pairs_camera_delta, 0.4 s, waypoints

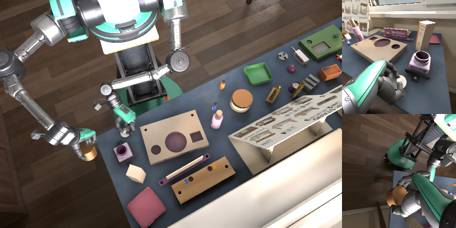R -335 145 953, 11 78 62, 12 -63 77, 51, tips 15 13 124, 24 79 125, 6 80 125, -10 43 56, -22 41 51. L -207 88 1090, -14 81 57, -94 -29 17, 3, tips 18 -33 106, 18 -58 108, 6 -44 64, -10 -43 58, -22 -41 53. Base. Camera 1026, -5 -41 -91

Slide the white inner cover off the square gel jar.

R: position x=+0 y=+0 z=+0 grip=-15 thumb thumb_x=+2 thumb_y=+21 thumb_z=-3 index index_x=-1 index_y=-9 index_z=-1 middle middle_x=+0 middle_y=-12 middle_z=-3 ring ring_x=+0 ring_y=+0 ring_z=+0 little little_x=+1 little_y=-1 little_z=+1 | L: position x=+1 y=+1 z=+4 rotation rx=+0.0 ry=+0.1 rz=+0.2 grip=+2 thumb thumb_x=+0 thumb_y=+1 thumb_z=-1 index index_x=+0 index_y=-1 index_z=+0 middle middle_x=+0 middle_y=+0 middle_z=+0 ring ring_x=+0 ring_y=+0 ring_z=+0 little little_x=+0 little_y=+0 little_z=+0 | base forward=+0 left=+0 turn_left=+0.0
